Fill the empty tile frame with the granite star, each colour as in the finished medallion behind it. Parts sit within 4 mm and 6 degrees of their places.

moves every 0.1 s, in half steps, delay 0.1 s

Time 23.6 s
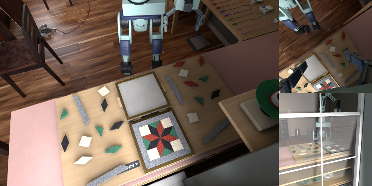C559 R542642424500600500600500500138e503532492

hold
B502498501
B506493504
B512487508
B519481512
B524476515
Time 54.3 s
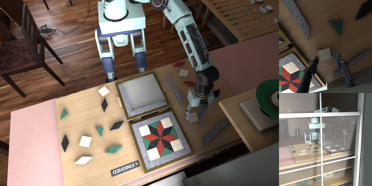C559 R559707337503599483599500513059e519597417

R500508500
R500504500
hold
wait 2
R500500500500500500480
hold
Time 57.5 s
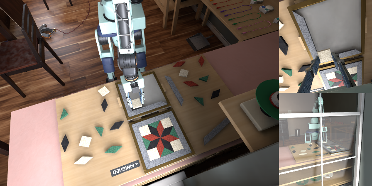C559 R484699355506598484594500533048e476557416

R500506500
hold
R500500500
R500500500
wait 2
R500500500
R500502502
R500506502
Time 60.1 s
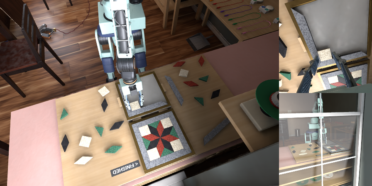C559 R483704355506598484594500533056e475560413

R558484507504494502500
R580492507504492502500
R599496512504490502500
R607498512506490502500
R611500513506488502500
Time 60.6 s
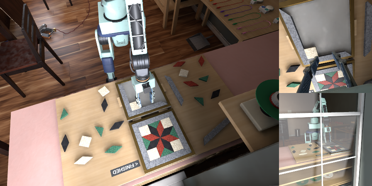C559 R500700356505599487592500539056e486559417

R612502511506488502500
R611502513506488502500e565530516
R609500512504490502500
R607500512504490502500
R609500512504488500500
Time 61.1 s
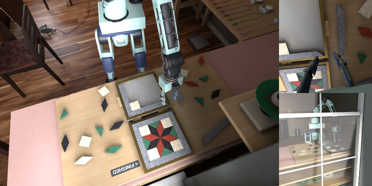C559 R531700359503600493588501548056e504567422

R612500511504488500500
R609500512506488502500
R609502512506488502500
R600506510504490502500
R584512507502492502500
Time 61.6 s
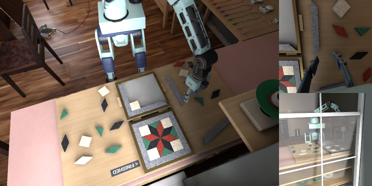C559 R561700363501600498582500558056e517581424

R562518506502494500500
R530520502
R508516500500498498500
hold
R500502500
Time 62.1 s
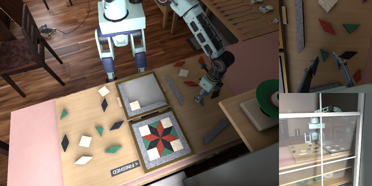C559 R574704364499600500579500562056e523594423

hold
hold
hold
R500504500
R500510500
R500518500
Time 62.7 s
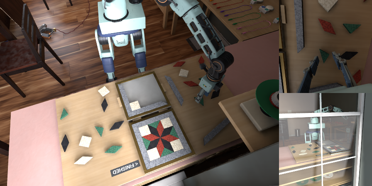C559 R574705364500600500579500562056e523594423

R500522498
R502518498
R502510500
hold
hold
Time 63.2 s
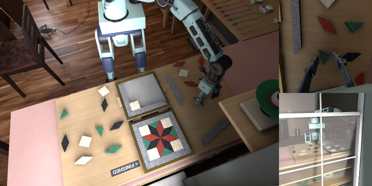C559 R575710364500600500579500562056e523597422

hold
R500500500500500500469
hold
hold
hold
hold
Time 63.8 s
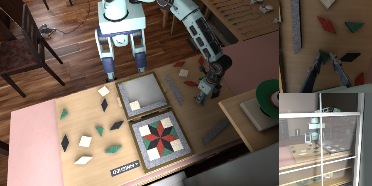C559 R575710364500600500579500562034e523597422

hold
R500498500
R498482500500498500490
R496466500500496500500
R484456499500486500500
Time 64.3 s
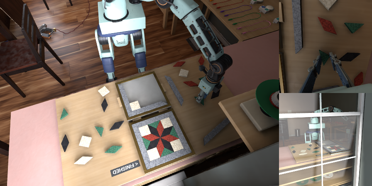C559 R574707364500600500578500563033e523596422

R468456498500476500500
R444466495500470500500
R422478493500464502500
R414490493500462502500e460448492
R414496493500464502500e459456490
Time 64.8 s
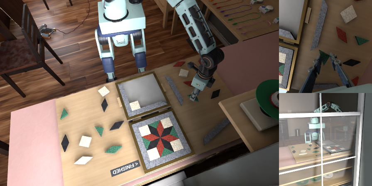C559 R560698363500600499559500581033e516581422

R412500493502464500500e455460487
R412500493502462500500e451464483
R412500493500462502500
R412500495500462502500
R414500495500462502500
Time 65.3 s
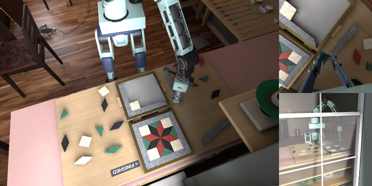C559 R536698361500600499526500596033e503570418

R414500493500462500500
R414500493502464500500
R412500493502464502500
R414500493500462502500
R414502495500462500500
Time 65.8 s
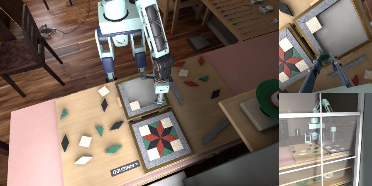C559 R513698360500600500491500600033e488564414

R426506496500468500500
R442510495500476500500
R468514496500484502500
R488516499
R498510500500498502500
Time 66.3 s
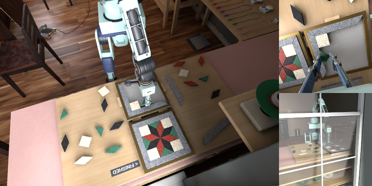C559 R497701359500600500467500595033e475562411

hold
hold
R500500500500500498500
hold
hold
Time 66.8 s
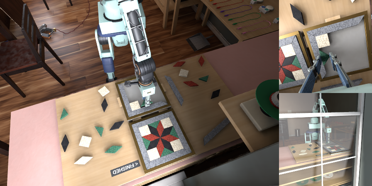C559 R497701358500600500467500594033e476563410

hold
R500500502500500498500
R498502500502500496500
R498506500502498494500
R498510500
R500510500
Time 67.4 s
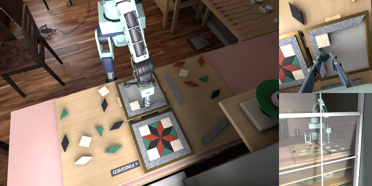C559 R497702359503600501466500594033e473563409

R502510500
R500508498
R500504496
R500500496
R502500496
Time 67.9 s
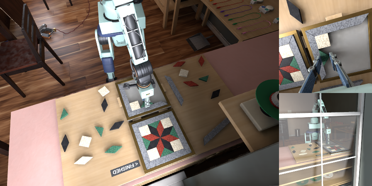C559 R497704358503600501466500594033e473565408

hold
hold
R500500498500500500510
R500500498500500500508
hold
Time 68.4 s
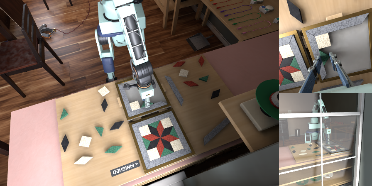C559 R497704358503600501466500594033e473565408

hold
R500498502
R506488500500504498500
R514476495500508496500
R533476486502514494500
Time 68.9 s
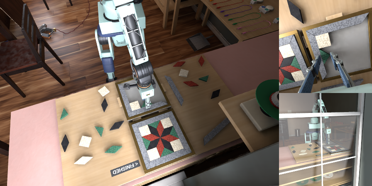C559 R498703358504600501468500595041e473565408

R553484479502522492500
R572494472503528488500
R582496467503530486500
R584498465501532484500
R586500465499532484500e531526492
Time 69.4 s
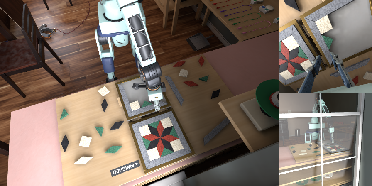C559 R513699351513599502489500599041e476568407

R586500463499532484500
R588500463499532486500
R584500465497532486500
R584500465495534484500
R584500463495534484500
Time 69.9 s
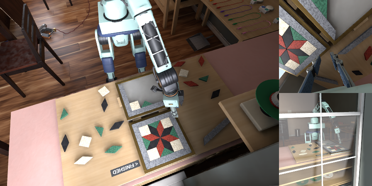C559 R537699341526596495520500598041e485576405

R584498463495532486500
R586498465493532486500
R586500465491532485500
R584500463491532487500
R584498463491534487500
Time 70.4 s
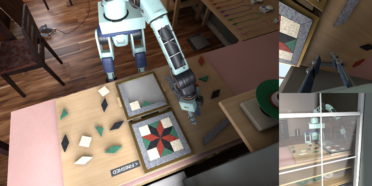C559 R561699331535592480549500587041e497585406

R584500463491534487500
R580504465489532489500
R572512470488528491500
R553518477490522493500
R529520486494514494500
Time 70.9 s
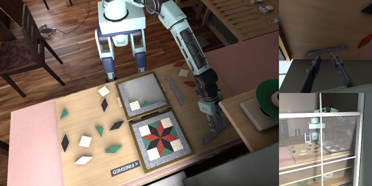C559 R583701321535586463573500568041e514599412

R508520494
R500510498498502500500
hold
R500500500
hold
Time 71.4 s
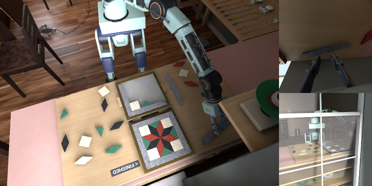C559 R587704320534584458578500563041e518606414

hold
hold
R498500500500500500469
hold
R500500500
hold
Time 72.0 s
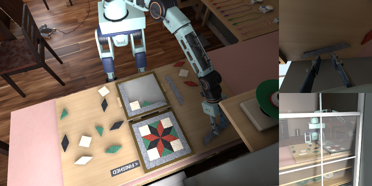C559 R586704320534584458578500563041e518605414

hold
hold
hold
hold
hold
R502504502
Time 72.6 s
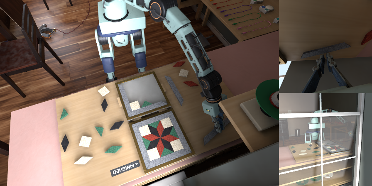C559 R586704320534584458578500563010e518606414

R504506502
R502512502
R500514500
R500512500
R500508500
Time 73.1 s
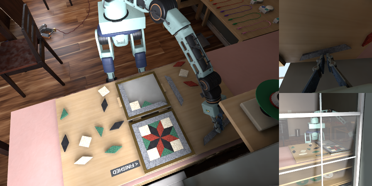C559 R587707320534584458578500563010e518607414

R500510500
R498512502
R491512510
R481512523
R468512538
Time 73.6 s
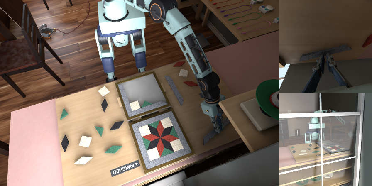C559 R586708321535583457578500563010e518607414

R459512548
R457512552
R457512554
R457512554
R457512552
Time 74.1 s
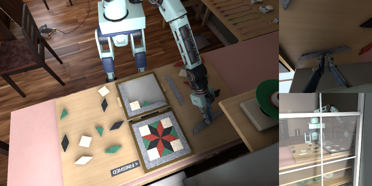C559 R576707334535583456578500563010e514590416

R455512553
R457512554
R463512544
R474510533
R485498521
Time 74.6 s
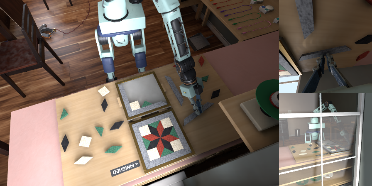C559 R566707345535583456577500563010e508579416

R491486510504504502500
R498482502504514502500
R500490502506522504500
R502498500508530506500
R500500498508534504500
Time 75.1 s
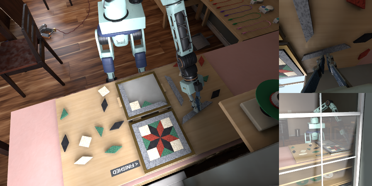C559 R564705347528586456584500553010e513576423

R502496500508536504500
R500498500510536505500
R502496502510536503500
R500498502508536502500
R500498500508536502500e538548536
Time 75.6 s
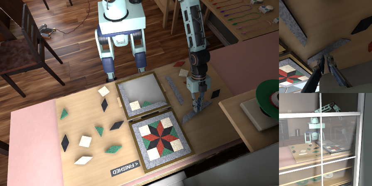C559 R564704347510590458598499522010e529583438

R500500500510536503500
R500500500510536501500
R498500500510536501500
R498500500510536499500
R500500500508536498500
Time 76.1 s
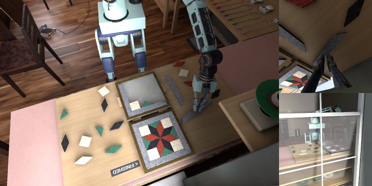C559 R564704347495594466599500488010e536595443

R500498500508536496500
R500500500510534497500
R500500500510534497500
R500500498508536496500
R500500500508536494500
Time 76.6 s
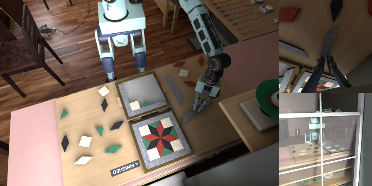C559 R564704347488597477589500455010e535603438

R500500500508534494500
R502500500508536492500
R502502498508534492500
R500502498506530494500
R500502500504524494500
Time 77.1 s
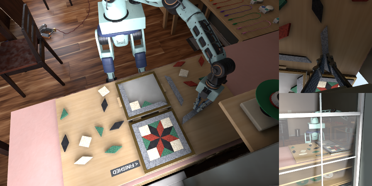C559 R564704347488599488569500428010e531608430

R502502500502516496500
R500502500502508498500
hold
R500500500
hold
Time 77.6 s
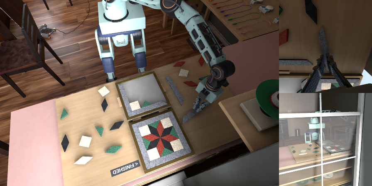C559 R564704347489599492561500421010e529610427

hold
hold
R500500500500500500527
hold
hold
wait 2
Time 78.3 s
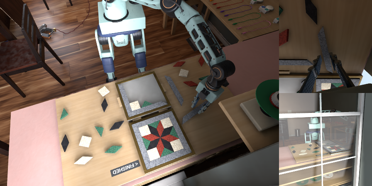C559 R564704347489599492561500421037e529610427

hold
R500502498500504500500
R500508496500510500500
R500512496500510500500
R500514498
R500512498
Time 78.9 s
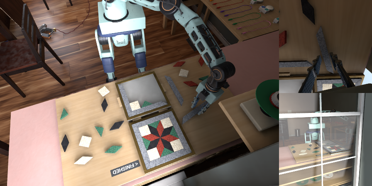C559 R564706347488599492557500418037e529612425

R500514500
R500514500
R500510500
R500504500
hold
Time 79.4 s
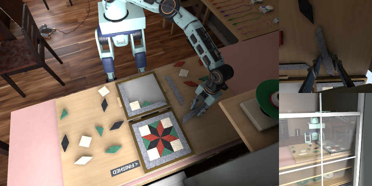C559 R564709347488599492557500418037e528615424

hold
hold
R500500500500500500481
hold
hold
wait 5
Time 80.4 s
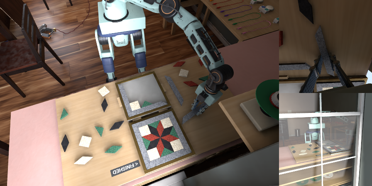C559 R564709347488599492557500418027e528615424

hold
hold
R500498500
R500484500500498500500
R500468500500496500500
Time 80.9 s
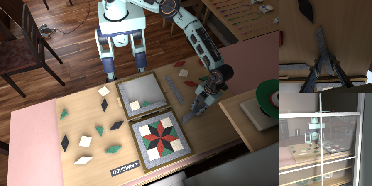C559 R564709347488599492557500418026e528615424

R494460506500488500500
R485460509500478500500e518450535
R473464520500472500500e521436547
R460470530500466502500e515424551
R452482535500464502500
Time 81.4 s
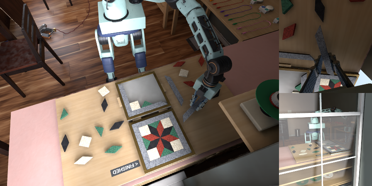C559 R560699350491599490571500430026e532603431

R448492535500466502500
R448498535500466502500
R448498537500464502500
R448498537502464502500
R450500537502466502500
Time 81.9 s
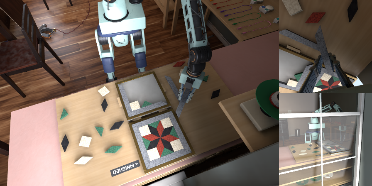C559 R546697360494599486591499458026e531583442

R448500535500466500500
R448500537500466500500
R448500537502464502500
R448500537502464502500
R450498535502466500500
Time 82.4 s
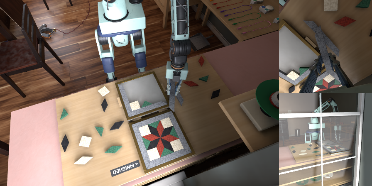C559 R532698370499599486600500491026e523568443

R448500537500464500500
R450502535500464502500
R450504535502466502500
R458506530502472500500
R467508524502476500500
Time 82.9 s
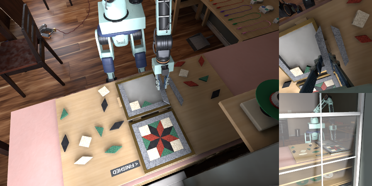C559 R519698380503599486597500524026e510556440

R481512515502484502500
R494514506
R498510500
Re502502498
R500498500498500498500
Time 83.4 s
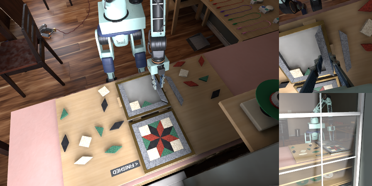C559 R515701382504599487594501533026e505555436

hold
R500500500500500500500
R500500500
hold
hold
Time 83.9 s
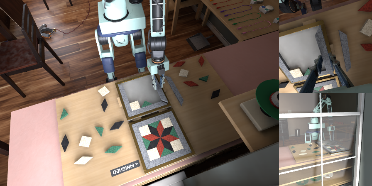C559 R515701382504599487594500533026e504555435

hold
R500502500
R500506500502500500500
R500508500
R500510500
R500510500
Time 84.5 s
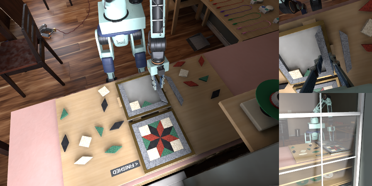C559 R515703382504599488594500533026e505556434

R500510500
R500510500
R500508500
R502504500
hold
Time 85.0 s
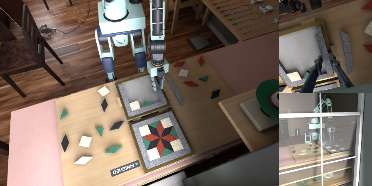C559 R515705382504599488594500533026e505558432

hold
hold
hold
R502500500500500500511
hold
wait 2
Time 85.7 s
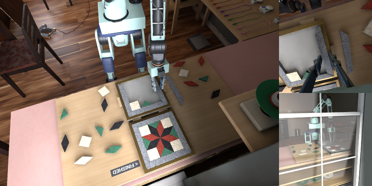C559 R516705382504599488594500533036e505558432

R502494500
R506480500502498502500e511492523
R520472501504498502500e524494533
R544476503506500502500
R566486502510500503500
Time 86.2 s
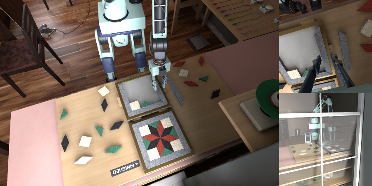C559 R518702382504599489594500534037e507557436

R582496501512498505500
R582506501510498505500
R568516502508498502500
R544520499506498500500
R520520499504500500500
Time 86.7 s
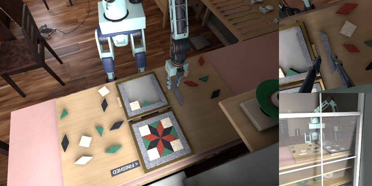C559 R537702383500600498594501535037e519565441

R504514500
R500506500
hold
hold
hold
hold
